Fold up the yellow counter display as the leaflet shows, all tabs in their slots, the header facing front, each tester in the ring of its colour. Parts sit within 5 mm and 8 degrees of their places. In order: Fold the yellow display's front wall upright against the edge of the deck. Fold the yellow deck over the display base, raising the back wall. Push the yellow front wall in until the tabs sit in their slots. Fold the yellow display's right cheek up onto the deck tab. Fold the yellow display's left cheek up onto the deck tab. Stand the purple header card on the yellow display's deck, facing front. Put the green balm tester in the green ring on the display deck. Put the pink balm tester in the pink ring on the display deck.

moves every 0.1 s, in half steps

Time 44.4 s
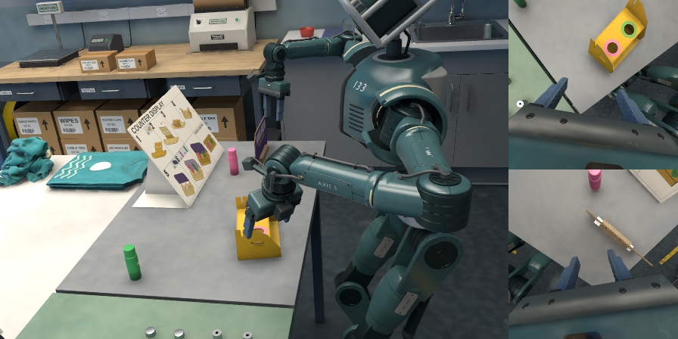C526 R505653657490599491437501578052e576607698 L497654493476589539586500552090e571608429

hold
hold
R495502505502490499500
R489504511504480499494
R479508521508468498500
R472510527510456499495
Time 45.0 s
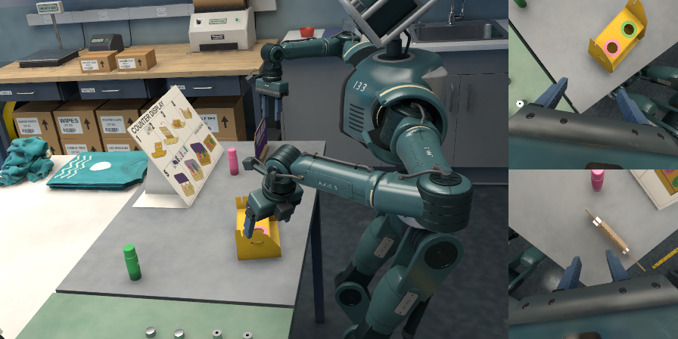C526 R503654660492599492427499568046e574607698 L497654493476589539585500552090e571608429

R467510532512448499500
R466512534512446497496
R467516532512448497500
R473520528510454497492e475498499
R481528520508468498500e485498500
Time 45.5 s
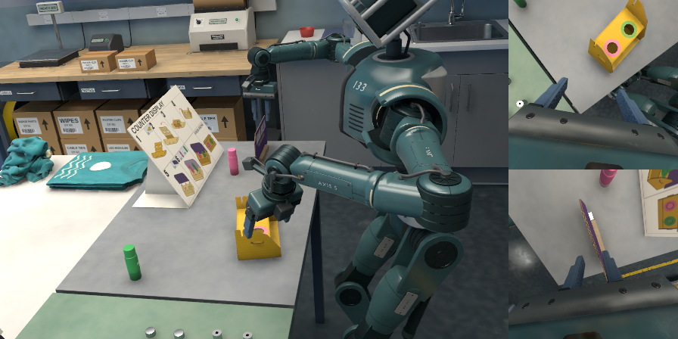C526 R495658668497600499404497527030e566608697 L497654493476589539585500552090e571608429

R489536511504484501493 L500500500
R495542504502494501500
R497542503
R498532501500500500500
R500522500500500500477
